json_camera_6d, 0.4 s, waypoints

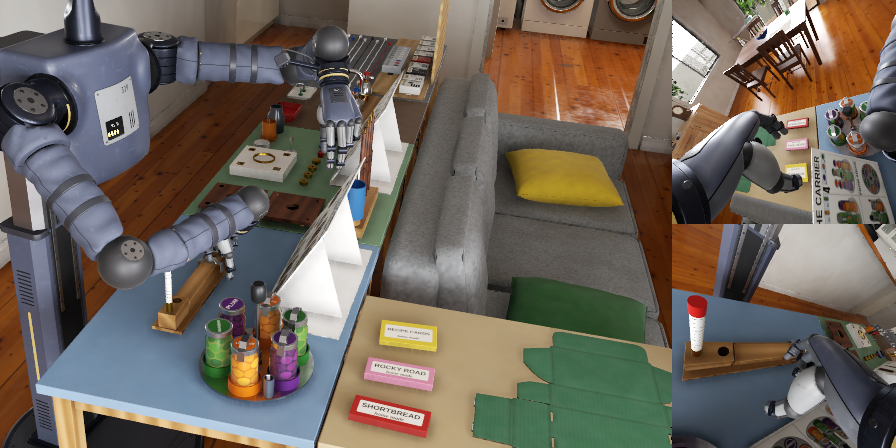R -259 91 1739, -6 88 47, -61 -41 68, 50, tips 15 2 124, 15 91 125, 7 43 74, -10 41 65, -21 39 59. L -13 -138 1559, -7 88 47, -24 -47 85, 66, tips 15 -6 124, 24 -87 125, 6 -88 125, -10 -40 66, -21 -39 60. Base. Camera 1034, 7 -88 -48
{"right": {"position": [-0.259, 0.091, 1.739], "rotation": [-0.791, 0.242, -0.561, -0.608, -0.407, 0.682], "gripper": 0.050, "thumb": [0.015, 0.002, 0.124], "index": [0.015, 0.091, 0.125], "middle": [0.007, 0.043, 0.074], "ring": [-0.010, 0.041, 0.065], "little": [-0.021, 0.039, 0.059]}, "left": {"position": [-0.013, -0.138, 1.559], "rotation": [-0.968, 0.058, -0.245, -0.243, -0.473, 0.847], "gripper": 0.066, "thumb": [0.015, -0.006, 0.124], "index": [0.024, -0.087, 0.125], "middle": [0.006, -0.088, 0.125], "ring": [-0.010, -0.040, 0.066], "little": [-0.021, -0.039, 0.060]}, "base": [0.000, 0.000, 0.000]}

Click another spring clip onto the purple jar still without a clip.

{"right": {"position": [-0.293, 0.072, 1.838], "rotation": [-0.410, 0.405, -0.817, -0.909, -0.249, 0.333], "gripper": 0.049, "thumb": [0.015, 0.003, 0.124], "index": [0.015, 0.091, 0.125], "middle": [0.007, 0.044, 0.073], "ring": [-0.010, 0.040, 0.066], "little": [-0.021, 0.039, 0.060]}, "left": {"position": [-0.013, -0.138, 1.559], "rotation": [-0.968, 0.058, -0.245, -0.243, -0.473, 0.847], "gripper": 0.066, "thumb": [0.015, -0.006, 0.124], "index": [0.023, -0.087, 0.125], "middle": [0.006, -0.088, 0.125], "ring": [-0.010, -0.040, 0.065], "little": [-0.021, -0.039, 0.060]}, "base": [0.000, 0.000, 0.000]}
